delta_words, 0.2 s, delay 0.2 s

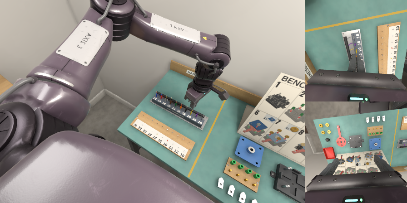R 532 321 75, 0 100 0, -82 0 57, 110. L 178 533 360, 0 100 0, -76 0 -65, 3. Base. Head 35 54. Camera 642, 0 81 58, 100 0 0

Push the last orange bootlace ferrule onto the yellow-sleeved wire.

R left 2 up 1 tipaway 0 L left 1 down 9 tipaway 0 close 2 B500500500 E499500
